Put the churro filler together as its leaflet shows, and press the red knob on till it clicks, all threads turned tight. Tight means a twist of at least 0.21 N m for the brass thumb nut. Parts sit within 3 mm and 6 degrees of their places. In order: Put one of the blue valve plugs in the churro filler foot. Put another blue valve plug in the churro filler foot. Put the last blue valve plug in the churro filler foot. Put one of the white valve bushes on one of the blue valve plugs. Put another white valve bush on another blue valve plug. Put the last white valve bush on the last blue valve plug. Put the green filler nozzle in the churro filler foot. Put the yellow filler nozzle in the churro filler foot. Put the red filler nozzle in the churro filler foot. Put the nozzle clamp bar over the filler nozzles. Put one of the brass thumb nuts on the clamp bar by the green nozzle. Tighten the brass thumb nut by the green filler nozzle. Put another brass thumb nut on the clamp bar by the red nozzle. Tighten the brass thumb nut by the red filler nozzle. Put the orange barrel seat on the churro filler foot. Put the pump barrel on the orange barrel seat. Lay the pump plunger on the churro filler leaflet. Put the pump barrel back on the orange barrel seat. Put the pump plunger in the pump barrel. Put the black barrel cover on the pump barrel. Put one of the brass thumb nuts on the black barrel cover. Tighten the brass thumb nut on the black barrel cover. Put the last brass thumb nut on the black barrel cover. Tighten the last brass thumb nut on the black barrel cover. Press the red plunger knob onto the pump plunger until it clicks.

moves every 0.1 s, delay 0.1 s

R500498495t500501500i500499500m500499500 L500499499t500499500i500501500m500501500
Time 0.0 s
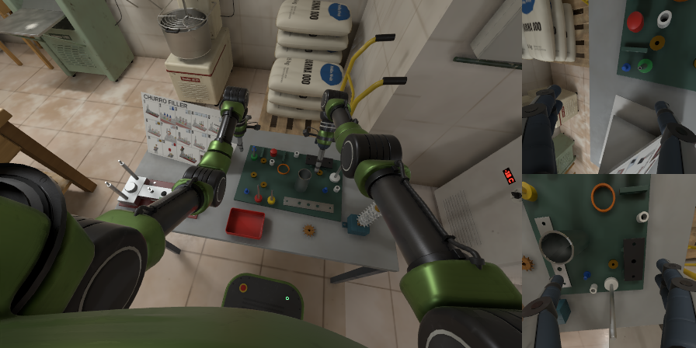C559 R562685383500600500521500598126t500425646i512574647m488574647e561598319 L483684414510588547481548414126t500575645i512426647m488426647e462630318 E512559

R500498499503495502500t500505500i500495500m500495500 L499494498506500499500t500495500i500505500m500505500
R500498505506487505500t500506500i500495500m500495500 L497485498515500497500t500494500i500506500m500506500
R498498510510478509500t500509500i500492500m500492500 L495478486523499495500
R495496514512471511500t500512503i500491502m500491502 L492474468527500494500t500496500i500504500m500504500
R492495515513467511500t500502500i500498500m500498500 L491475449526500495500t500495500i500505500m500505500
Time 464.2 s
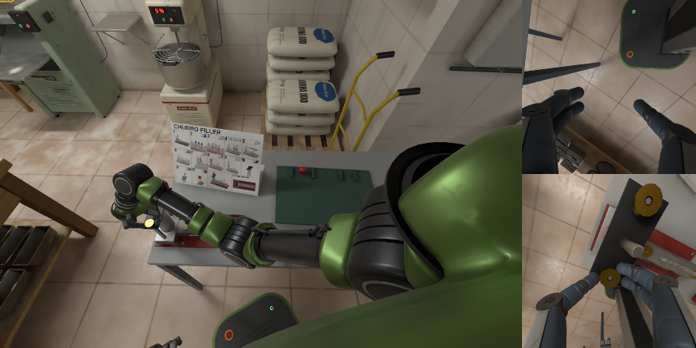C554 R403677327505600503585494552026t500478644i512519646m488524647e492636295 L440709232489596525538527411070t500544645i512457647m488457647e472628156 E472554

R501498499m500495500
Rm500499500
Rt500508498i500493498m500494498
R501499500t500517493i500487495m500487495
R501499500500507500500t500522490i500483493m500482493
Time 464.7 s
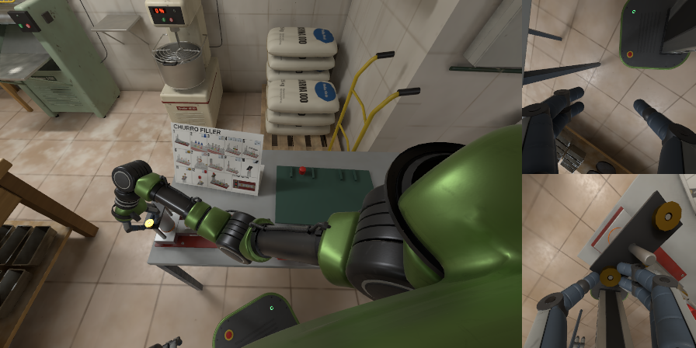C554 R403677327504600503572495569025t500478645i512520646m488520647e489633298 L440709232489596525538527411070t500544645i512457647m488457647e472628156 E472554

R500499500500520500500t500516493i500487495m500486494
R500498501501535500500t500512496i500489497m500488496
R500498501501548500500m500487496
R501498501500555501500t500515494i500488496m500485495
R501499500500556501500t500518492i500487495m500482493
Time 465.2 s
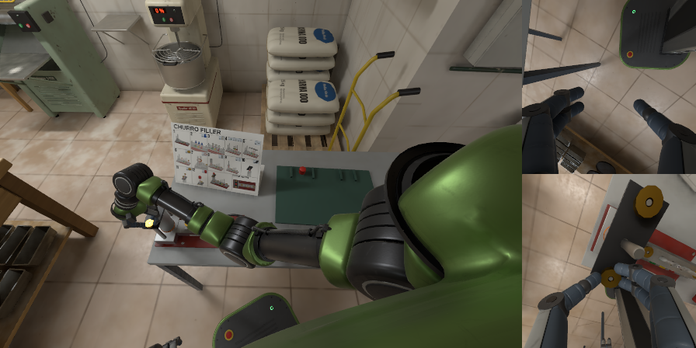C554 R403677327506600502592494539019t500482644i512515645m488520646e491636296 L440709232490596525538527411070t500544645i512457647m488457647e472628156 E472554

R502499498500549501500t500518492m500480492
R501498497500539501500t500518493i500492497m500478492
R501498495500527501500i500494498m500477491
R500498495500516501500
R500499494m500475490
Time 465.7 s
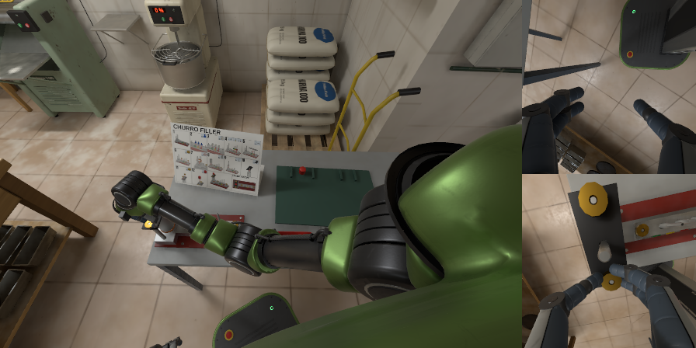C554 R403677328505600499599495484015t500484643i512509644m488522647e494639291 L440709231489596525538527411070t500544645i512457647m488457647e472628155 E472554

hold
hold
R500499493500501500500i500497499m500474490
hold
hold
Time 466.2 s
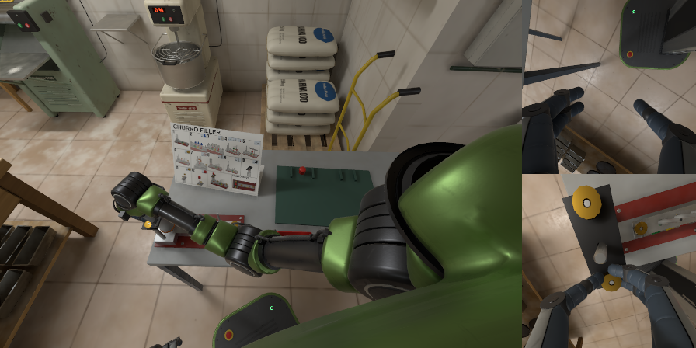C554 R403677328505600499598495479013t500485643i512507644m488522647e494639290 L440709231489596525538527411070t500544645i512457647m488457647e472628155 E472554

Rt500509497i500499500m500486496
Rt500501500i500500499m500499500
Rt500499500i500501500m500501500
Rt500498500i500503500m500502500
Rt500497500i500504500m500503500
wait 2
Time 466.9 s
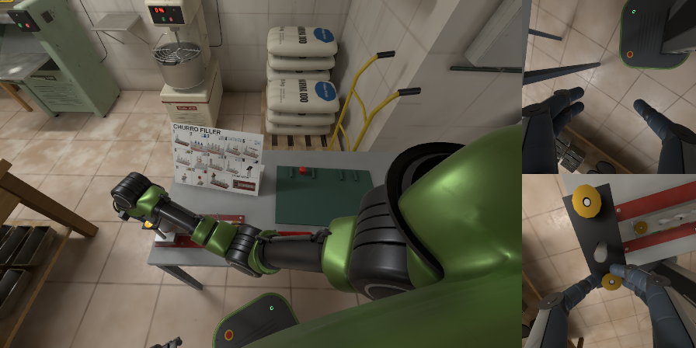C554 R403677328504600500598496479020t500481644i512510644m488526647e495639290 L440709231489596525538527411070t500544645i512457647m488457647e472628155 E472554

Rm500498499
hold
Ri500498499
R500500496500490499500m500499500
R500500496500473499500i500497498
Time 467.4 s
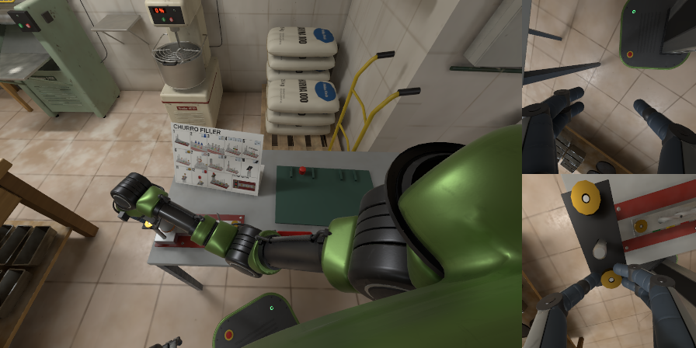C554 R403677328505600499598495479023t500480644i512514645m488525647e494639290 L440709231489596525538527411070t500544645i512457647m488457647e472628156 E472554

R500499495500456499500
R500499495499445500500i500496498
R500499496499441501500t500500499i500495498
R501499497499439501500i500493498
R501499497499449501500t500497502i500503502m500495500
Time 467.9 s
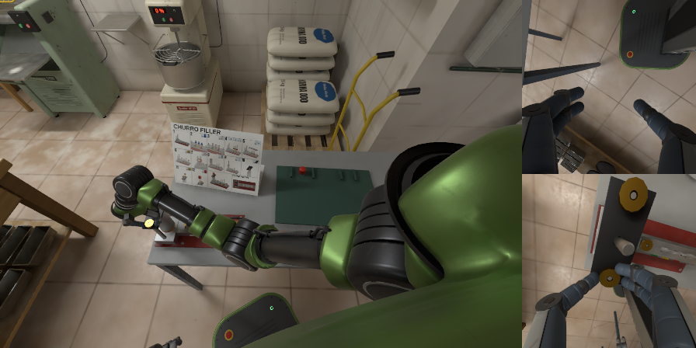C554 R403677327506600502593494537025t500478644i512517645m488524647e492637294 L440709232489596525538527411070t500544645i512457647m488457647e472628156 E472554

R501499497499466501500t500496502i500504502
Ri500505502m500495500
Rt500499500i500501500m500499499
Rt500509497i500493498m500493497
Rt500518493i500486495m500486495
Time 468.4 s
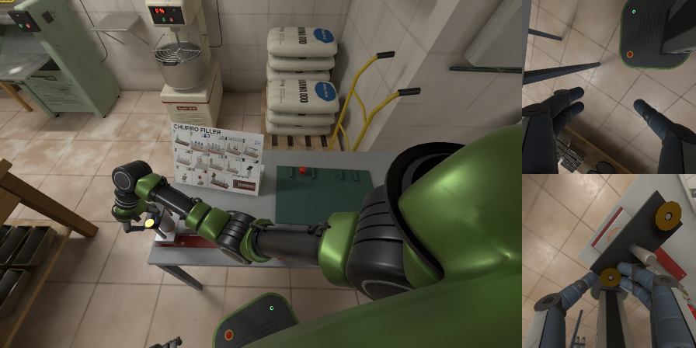C554 R403677327504600503572495569028t500475645i512520646m488521647e490633297 L440709232489596525538527411070t500544645i512457647m488457647e472628156 E472554

R500499500500507500500t500522491i500482494m500482494
R500499500500520500500
R500498500500535500500m500483494
R500498501500548500500
R500498501500555500500
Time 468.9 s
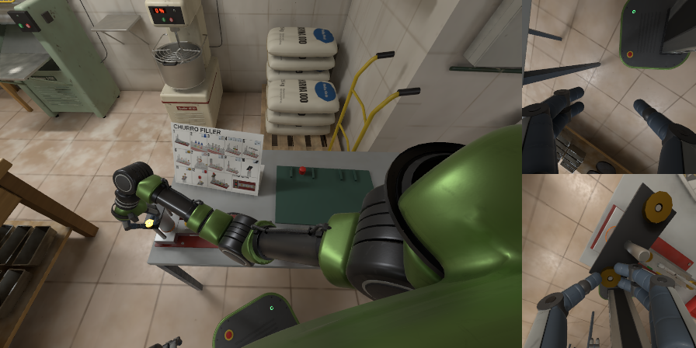C554 R403677327505600502586495551018t500482643i512515645m488518646e491635296 L440709232490596525538527411070t500544645i512457647m488457647e472628156 E472554

R501499500500556501500
R501499498500550501500t500518493m500480492
R501498497500539501500i500491496m500478491
R501498496501527501500
R500498495501516501500i500495498m500476491
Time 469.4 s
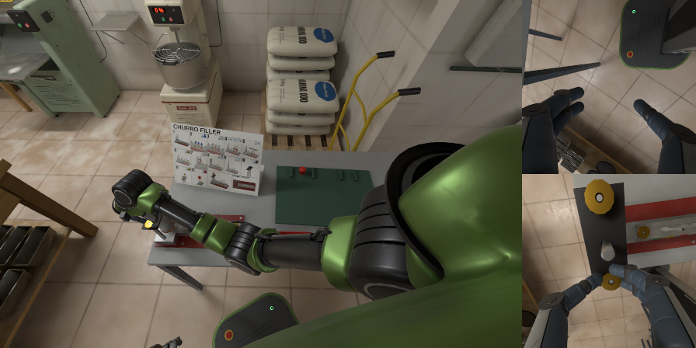C554 R403677328505600499599495490015t500483643i512508644m488521647e494639291 L440709231489596525538527411070t500544645i512457647m488457647e472628155 E472554

hold
Ri500498499m500474490
hold
hold
Rt500512496i500499500m500479493
Rt500504499i500499500m500493498
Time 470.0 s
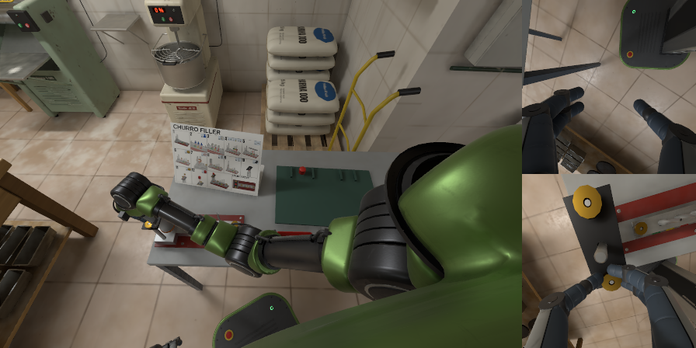C554 R403677328505600500598495480014t500484643i512506643m488522647e494639290 L440709231489596525538527411070t500544645i512457647m488457647e472628155 E472554

Rt500499500i500501500m500501500
Rt500498500i500502500m500502500
Rt500497500i500504500m500502500
Rt500496499i500505500m500503499
Rt500492501i500519502m500505499
Rt500493502i500524503m500504499
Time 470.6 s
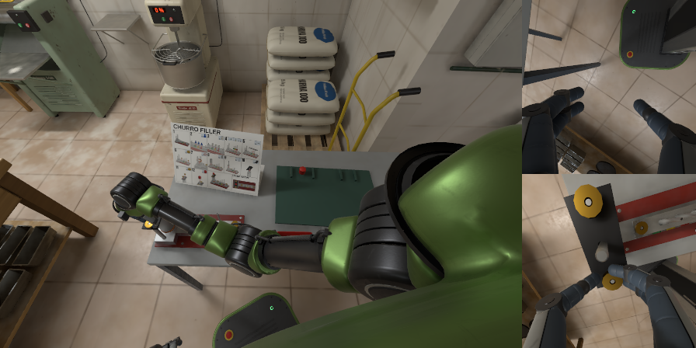C554 R403677328504600500598496479021t500479643i512508642m488527647e495639290 L440709231489596525538527411070t500544645i512457647m488457647e472628155 E472554

Rt500495502i500527504m500501500
Rt500497501i500526504m500499500
Ri500506502m500498500
Ri500495501
Ri500492500
